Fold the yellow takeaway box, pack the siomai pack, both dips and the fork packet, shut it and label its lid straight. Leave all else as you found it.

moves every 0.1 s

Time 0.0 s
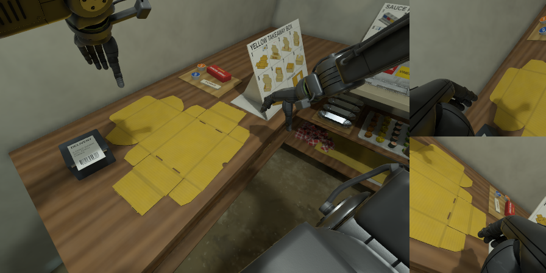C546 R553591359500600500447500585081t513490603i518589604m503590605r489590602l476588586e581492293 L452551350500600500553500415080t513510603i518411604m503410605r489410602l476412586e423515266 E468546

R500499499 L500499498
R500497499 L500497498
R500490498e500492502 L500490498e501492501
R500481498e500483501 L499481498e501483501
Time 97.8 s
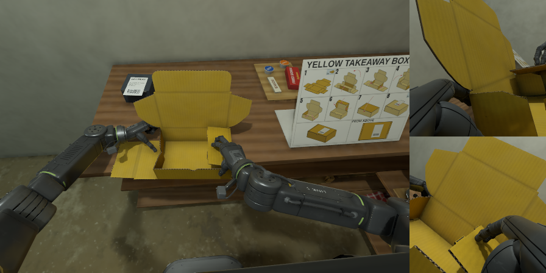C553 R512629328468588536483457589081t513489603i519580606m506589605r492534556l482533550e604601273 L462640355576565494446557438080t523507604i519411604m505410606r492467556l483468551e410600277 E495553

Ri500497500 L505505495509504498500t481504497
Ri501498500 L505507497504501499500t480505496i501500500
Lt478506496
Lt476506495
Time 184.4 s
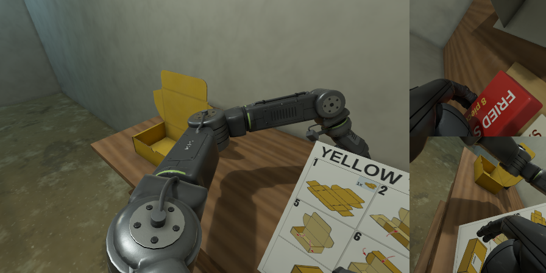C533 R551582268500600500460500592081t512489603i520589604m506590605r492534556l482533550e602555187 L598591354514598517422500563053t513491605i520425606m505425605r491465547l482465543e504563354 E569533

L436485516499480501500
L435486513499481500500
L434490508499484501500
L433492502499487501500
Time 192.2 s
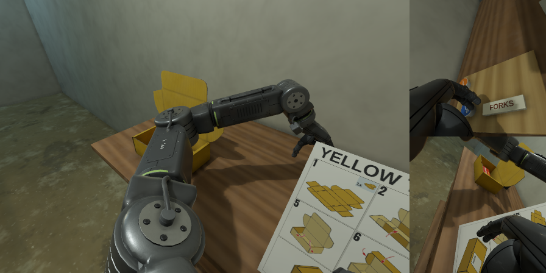C533 R551583268500600500460500592081t512489603i520589604m506590605r492534556l482533550e603556187 L581589363500600505400499509070t513502605i520420606m505419605r491466556l482467550e484562356 E569533

L562519521501485499500
L561520523502483499500
L561521523502482499500
L561521524502481499500
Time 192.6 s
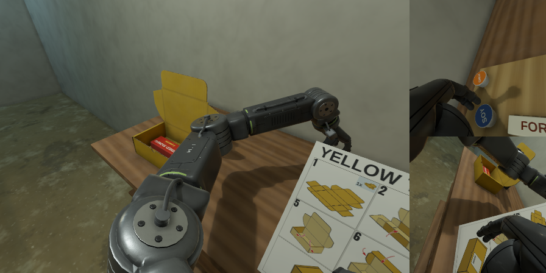C533 R551582268500600500460500592081t512489603i520589604m506590605r492534556l482533550e603555187 L602596372498600505401499489070t513502605i520420606m505419605r491466556l482467550e506566353 E569533

L550517519502484499500
L529510511
L511504503
hold
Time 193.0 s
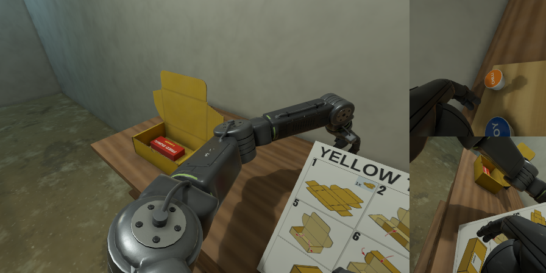C533 R551582268500600500460500592081t512489603i520589604m506590605r492534556l482533550e602555187 L612600376498600506402499479070t513502605i520420606m505419605r491466556l482467550e519567348 E569533

hold
L500499499
L500505500t500496500i500503500m500505500
L499517501
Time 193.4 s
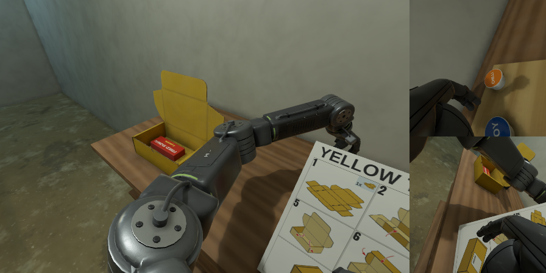C533 R551582268500600500460500592081t512489603i520589604m506590605r492534556l482533550e602555187 L612601376498600506402500478066t513500605i520421606m505422605r491466556l482467550e519567348 E569533

L498526501t499496500i500503500m500505500
L498529501t499496500i500503500m500503500
L499523500t499500500i500499500m500501500
L499513499t500495500i500501500m500503500r500500499
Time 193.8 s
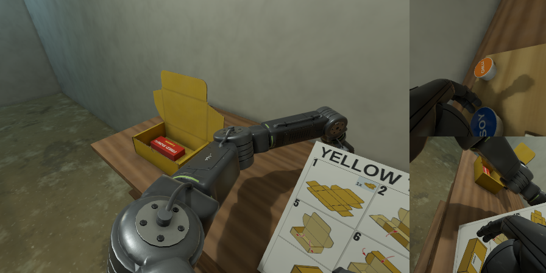C533 R551582268500600500460500592081t512489603i520589604m506590605r492534556l482533550e602555187 L612611377498600506402500478060t512497605i520423606m505425605r491466556l482467550e519571348 E569533

Lt500499500m500501500r500501500
Lt500498500i500501500m500501500
Lt500492500i500504500m500504499r500500499l500500499
Lt500501500i500499500m500499500r500499500l500501500
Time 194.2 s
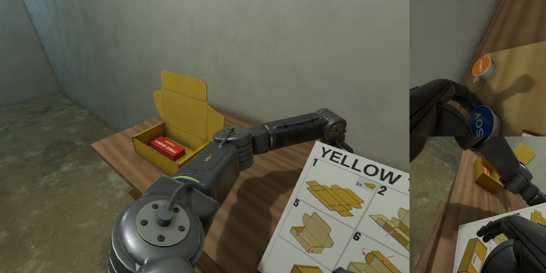C533 R551582268500600500460500592081t512489603i520589604m506590605r492534556l482533550e602555187 L612611377498600507402500478052t512492605i520426606m505429605r491466555l482467549e519572348 E569533

Lt500502500i500501500
Lt500499500i500501500m500503501r500500501l500500501
Lt500497500i500503500m500505500
Li500503500
Lt500497500i500503500m500506500
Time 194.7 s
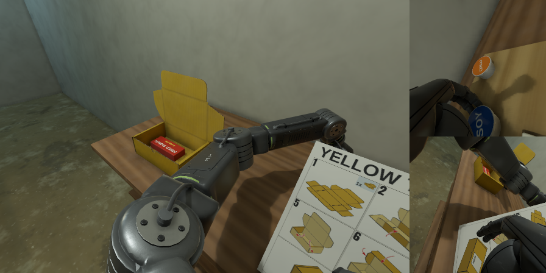C533 R551582268500600500460500592081t512489603i520589604m506590605r492534556l482533550e602555187 L612611377498600506402500478049t512491605i520427606m505431605r492466556l482467550e519571348 E569533

Lt500497500i500503500
Lt500497500i500504500m500505500
Lt500497500m500506500
Lt500496500i500504500m500506500
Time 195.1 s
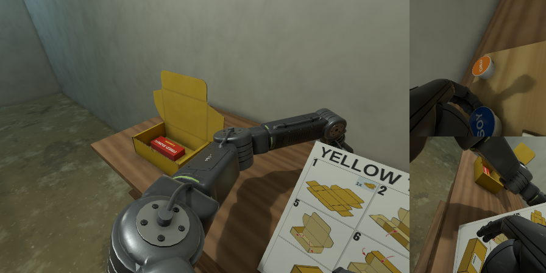C533 R551582268500600500460500592081t512489603i520589604m506590605r492534556l482533550e602555187 L612611377498600506402500478042t513489605i520431606m505436606r492466556l482467550e519571348 E569533

Lt500501500i500505500m500501500
Li500505499
Li500506499
Li500505500
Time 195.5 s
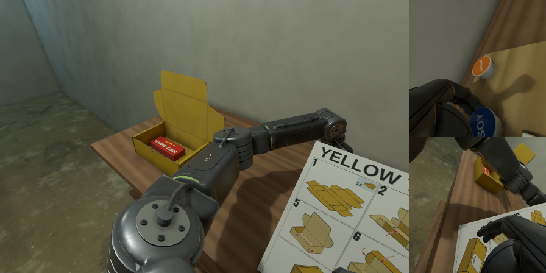C533 R551582268500600500460500592081t512489603i520589604m506590605r492534556l482533550e602555187 L612611377498600506402500478040t513490605i520437605m505438606r492466556l482467550e519571348 E569533

Lt500498499i500500501m500502499
Lt501491499i500501500m500504499r500500499l500500499
Lt501486498i499504499m500507498r500500497l500500498
Lt501484498i499507498m500508498l501500498
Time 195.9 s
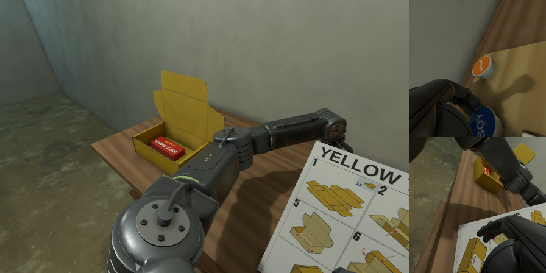C533 R551582268500600500460500592081t512489603i520589604m506590605r492534556l482533550e602555187 L612611377498600506402500478038t513489604i520437606m505439605r492466555l482467550e519571348 E569533

Lt500486498l501500498
Lt500484498i499509499m500509498r500500498l501499498
Lr500500498
Lr500500498l500500498
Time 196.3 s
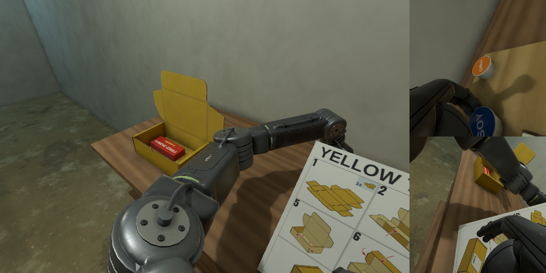C533 R551582268500600500460500592081t512489603i520589604m506590605r492534556l482533550e602555187 L612611377498600506402500478035t512488604i520439606m505440605r492466552l483466547e519571348 E569533

hold
Li500508498r500500498l500500498
L499496498
L499480498
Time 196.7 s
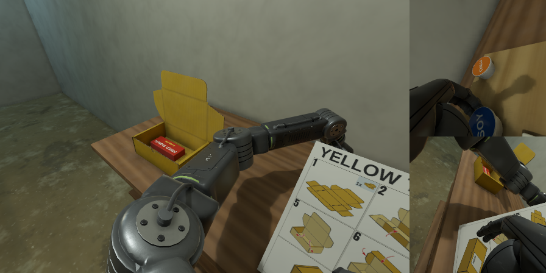C533 R551582268500600500460500592081t512489603i520589604m506590605r492534556l482533550e602555187 L612611377498600506402500478035t512488605i520439605m505440606r492466550l482466545e519571348 E569533

L497463497t501484497r500499498l500499498
L485455492500504500500e486481509
L470458486500509500500
L455467480500514500500
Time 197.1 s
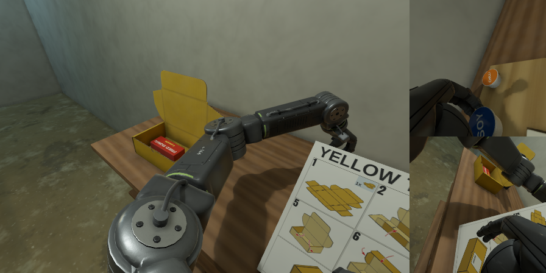C533 R551582268500600500460500592081t512489603i520589604m506590605r492534556l482533550e602555187 L606597374499600507401500484035t512488604i521439605m505440606r492465548l482466543e514566351 E569533

L445475476500516500500m500508497r500499499l500499500
L441480473500518500500
L440482472499518501500
L439484474499516501500
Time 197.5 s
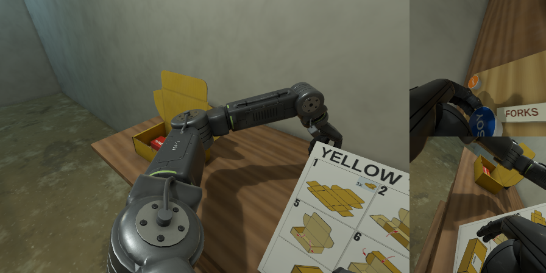C533 R551582268500600500460500592081t512489603i520589604m506590605r492534556l482533550e603555187 L586589365501600508400501505035t512488604i521439605m505441605r492465547l482465543e493564356 E569533

L437486477499512501500
L435490482499506501500t502484498r499499499
L433494485498500501500
L433497488498496501500
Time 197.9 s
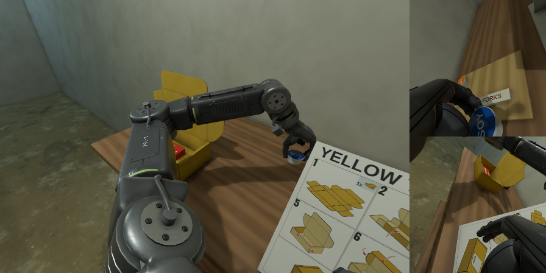C533 R551582268500600500460500592081t512489603i520589604m506590605r492534556l482533550e603556187 L564586359502600508401501511035t513488604i521439605m505441605r491464547l482465543e470557354 E569533

L432499490498493501500
L433499491499492501500e434473469
L432500491499492501500
L432500491499492501500
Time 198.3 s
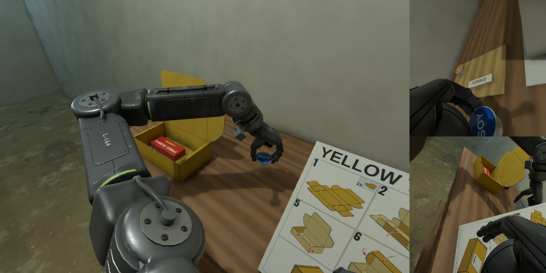C533 R552582268500600500460500592081t512489603i520589604m506590605r492534556l482533550e603556187 L540586356501600508400501502035t513488605i521439605m505441605r491464547l482465543e447547344 E569533

L432500492499492501500
L433500493499491501500
L433500496499489501500
L435500504499483501500
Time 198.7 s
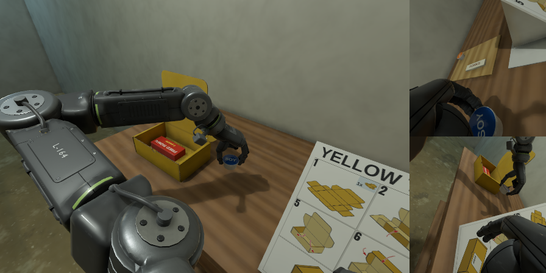C533 R552582268500600500460500592081t512489603i520589604m506590605r492534556l482533550e603556187 L517587355500600507401501489035t513488605i521439605m505441605r491464547l482465543e427541325 E569533

L438501515499476500500
L445502527500469500500e481491459
L452502536500464501500e490487472
L457502540500462501500
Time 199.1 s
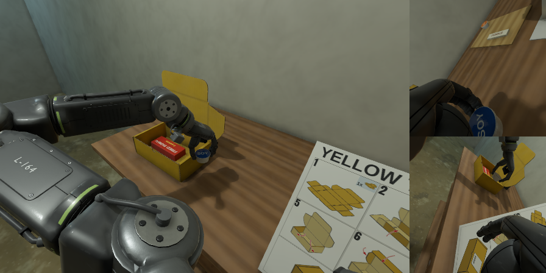C533 R552582268500600500460500592081t512489603i520589604m506590605r492534556l482533550e603556187 L498588364497600506411500454035t513488605i521439605m505441605r491464547l482465543e419539309 E569533

L459502542500462501500
L460502542501462501500
L462505540501463500500
L470521531501471500500
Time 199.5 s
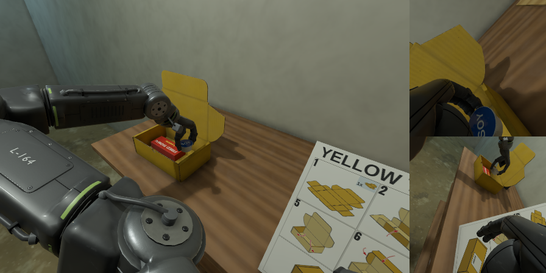C533 R552582268500600500460500592081t512489603i520589604m506590605r492534556l482533550e603556187 L485589379495600503440500420035t513488605i521439605m505441605r491464547l482465543e420532307 E569533

L480538520501482500500
L490551509501491501500e503512516
L496554503e501520517
L499544499
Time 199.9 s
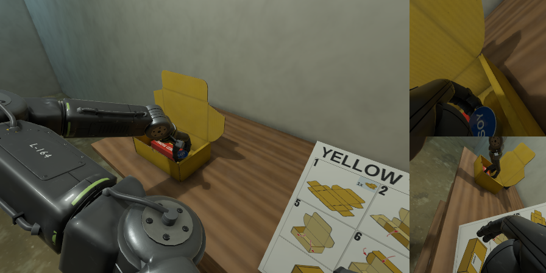C533 R552582268500600500460500592081t512489603i520589604m506590605r492534556l482533550e603556187 L481607383494600503450500413035t513488605i521439605m505441605r491464547l482465543e421535312 E569533

L500530498
L500515498
hold
hold
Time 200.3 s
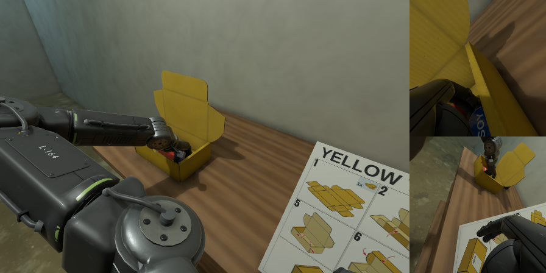C533 R552582268500600500460500592081t512489603i520589604m506590605r492534556l482533550e603556187 L481613382494600504450500413035t513488605i521439605m505441605r491464547l482465543e421538314 E569533

hold
Lt501488499i499506499m500505499
Lt500496500i499502500m500502500
L499499499t500501500i500499500m500499500
Lt500501500i500499500m500499500
Lt500501500i500498500m500498500
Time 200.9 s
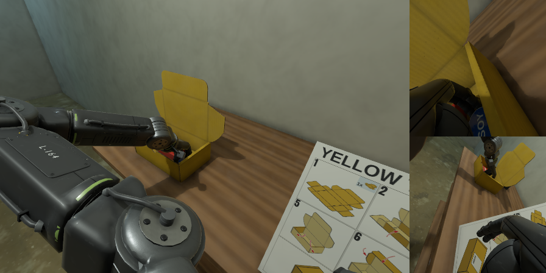C533 R552582268500600500460500592081t512489603i520589604m506590605r492534556l482533550e603556187 L481613382494600504450500413039t513490605i520438606m505439606r491464547l482465543e421538314 E569533

Lt500502500i500498500m500498500
Lt500505500i500493500m500493500r500501501l500501501
Lt500506500i500491500m500490500l500500502
Lt500503500r500502505l500501503
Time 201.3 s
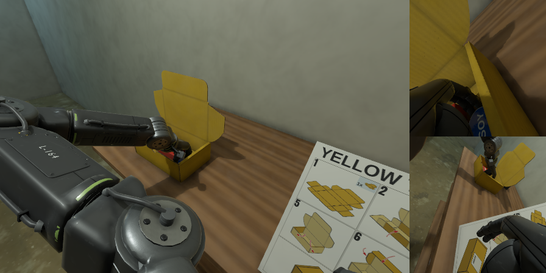C533 R552582268500600500460500592081t512489603i520589604m506590605r492534556l482533550e603556187 L481613382494600504450500413049t513494605i520431606m505433606r491465548l481465544e421538314 E569533

Lt500499500r500501503l501502505
Lt500498500r500501506
Ll500500502
Lr500500504l500500501
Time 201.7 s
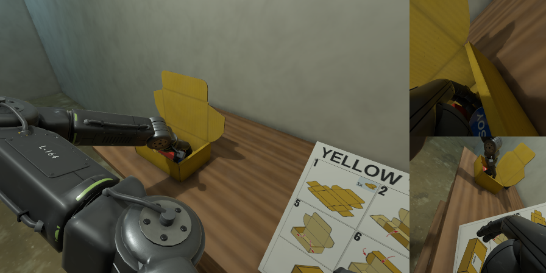C533 R552582268500600500460500592081t512489603i520589604m506590605r492534556l482533550e603556187 L481613382494600504450500413053t513494605i520428606m505428606r491466553l482467548e421538314 E569533

Ll500500501
hold
Ll501500501
L500495499t500503500i500497500m500496500
L500476499t500509500i500491500m500491500
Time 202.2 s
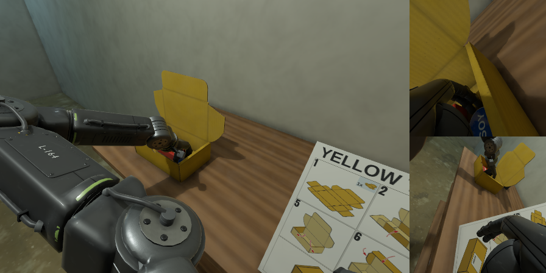C533 R552582268500600500460500592081t512489603i520589604m506590605r492534556l482533550e603556187 L481612382494600504450500413056t513495605i520426606m505426606r491466556l482467550e421538314 E569533

L500455498t500509500m500491500e500480487
L504443493499503499500e500477483
L511445486498508498500e498484483
L524460474497516497500
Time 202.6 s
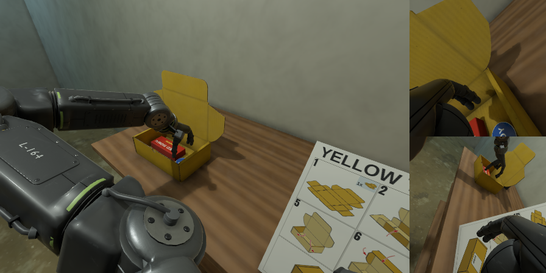C533 R552582268500600500460500592081t512489603i520589604m506590605r492534556l482533550e603556187 L484594380495600503446500416071t513503605i520419606m505419606r491466556l482467550e421531309 E569533

L535476463496524496500
L543487455495528495500
L546491452494530495500
L548492453493529494500
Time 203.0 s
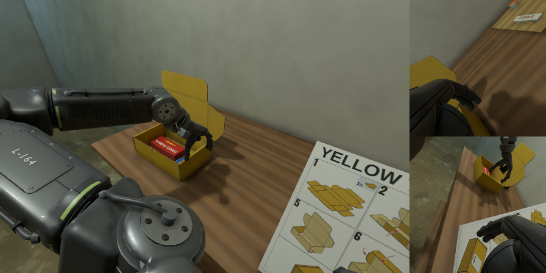C533 R552582268500600500460500592081t512489603i520589604m506590605r492534556l482533550e603556187 L499588365500600498421499438071t513503605i520419606m505419606r491466556l482467550e420533308 E569533

L551492458493527494500
L556494468492519493500
L561496479491512493500
L564498491490504493500
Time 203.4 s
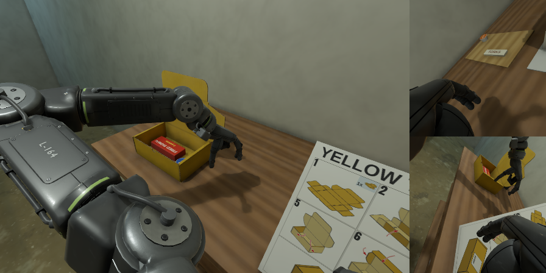C533 R552582268500600500460500592081t512489603i520589604m506590605r492534556l482533550e603556187 L516587355505599490410500456071t513503605i520419606m505419606r491466556l482467550e425536320 E569533

L566499499490499494500e540511554
L567500503490495494500e544515552
L567500503491494494500e549521549
L567500504491494493500
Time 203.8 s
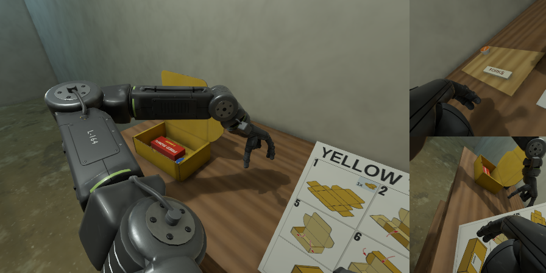C533 R552582268500600500460500592081t512489603i520589604m506590605r492534556l482533550e603556187 L542587356513596477412500453071t513503605i520419606m505419606r491466556l482467550e440541338 E569533

L567499504491494493500
L567500504491493493500
L567500504491493494500
L567500504491493494500
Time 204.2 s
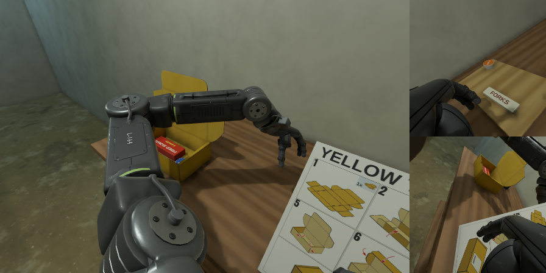C533 R552582268500600500460500592081t512489603i520589604m506590605r492534556l482533550e603556187 L566587358521592467416500446071t513503605i520419606m505419606r491466556l482467550e459552351 E569533

L567501505491493494500
L567503506493491494500
L566506507495489495500
L565510508497486497500
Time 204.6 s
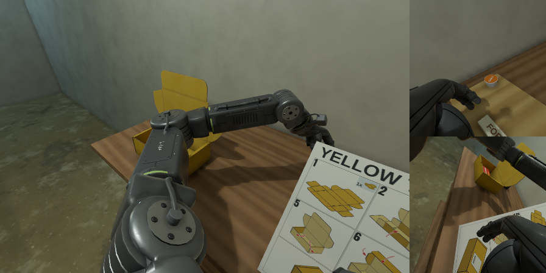C533 R551582268500600500460500592081t512489603i520589604m506590605r492534556l482533550e603555187 L589588360530587461422499438071t513503605i520419606m505419606r491466556l482467550e481564356 E569533

L564513510499484498500
L564515511500482499500e564516491
L564516511501482499500e564513486
L564516511502482499500e566509481
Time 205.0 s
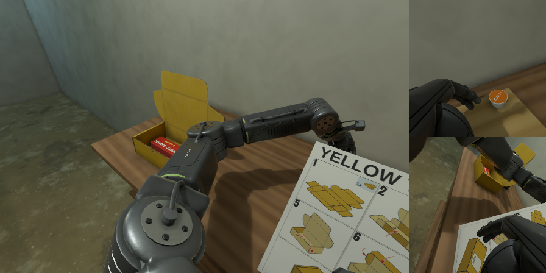C533 R551582268500600500460500592081t512489603i520589604m506590605r492534556l482533550e603555187 L611593365537586466435498424071t513503605i520419606m505418606r491466556l482467550e503570353 E569533

L563516511502481499500e567505476
L564516512502481499500
L560515511502482499500
L542510507502487499500
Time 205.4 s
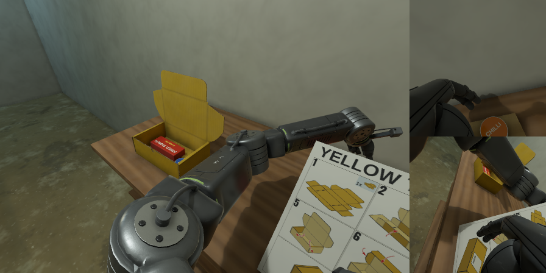C533 R551582268500600500460500592081t512489603i520589604m506590605r492534556l482533550e602555187 L633599370544586475452498412071t513503605i520419606m505418606r491466556l482467550e526571344 E569533

hold
hold
hold
hold
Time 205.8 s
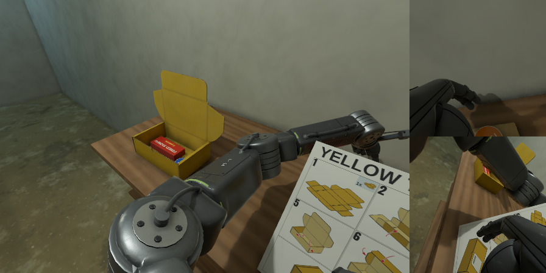C533 R551582268500600500460500592081t512489603i520589604m506590605r492534556l482533550e602555187 L636600371545586478456500410071t513503605i520419606m505418606r491466556l482467550e533570340 E569533

L500511497t500498500i500502500m500502500
L500523496t500496500i500504500m500504500
L500530496m500504500
L499527498t500497500i500504500m500504500
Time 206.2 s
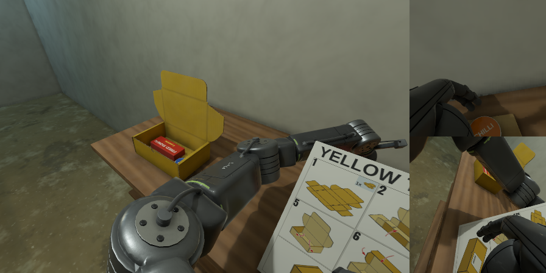C533 R551582268500600500460500592081t512489603i520589604m506590605r492534556l482533550e602555187 L636608370545586478456500410064t513499605i520423606m505422606r491466556l482467550e532573339 E569533

L499518498t500497500i500504500m500504500
Lt499500500i499500500m500500499
Lt500495500i499502500m500502499r500500499
Lt500499500i500501500m500501500r501500500
Lt500499500i500501500m500502500
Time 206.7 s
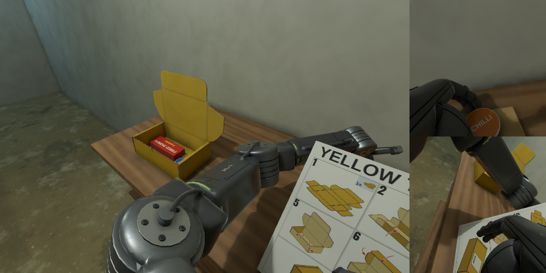C533 R551582268500600500460500592081t512489603i520589604m506590605r492534556l482533550e602555187 L636611370545586478456500410057t513496605i520426606m505425605r492466555l482467550e532576338 E569533

Lt500493500i500504500m500505500r500500499l500500499
Lt500499500i500501500m500501500r499500500l500501500
Lt500494500i500503500m500503500r500500499l500500499
L498498499t500503500i500498500m500498501r500500501l500500501
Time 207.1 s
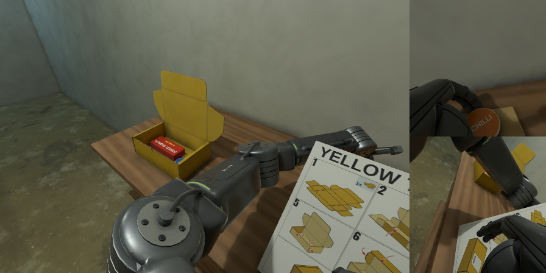C533 R551582268500600500460500592081t512489603i520589604m506590605r492534556l482533550e602555187 L636611370545586478456500410052t513493605i520428606m505428605r491466555l482467549e532576338 E569533

hold
Lm500498500
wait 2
Lt500500499i500502500m500503500
Lt500497500i500504500m500505500
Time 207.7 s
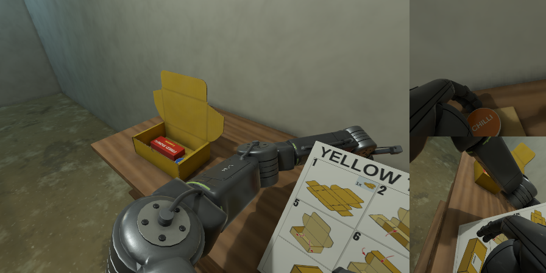C533 R551582268500600500460500592081t512489603i520589604m506590605r492534556l482533550e602555187 L636611370545586478456500410055t513495605i520427606m505428605r492466556l482467550e532576339 E569533

Lt500496500m500505500
Lt500495500i500504500m500505500
Li500504500m500505500
Lt500496500i500504500m500505500
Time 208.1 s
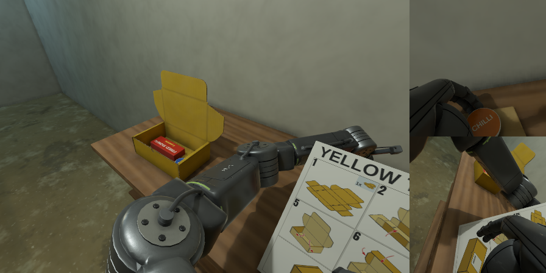C533 R551582268500600500460500592081t512489603i520589604m506590605r492534556l482533550e602555187 L636611370545586478456500410044t513490605i520432606m505434605r492466556l482467550e532576339 E569533

Lt500496500i500505500m500505500
Lt500496500i500505500m500505500
Lt500501500i500505500m500501500
Lt500496499i500502499m500502499r500500499
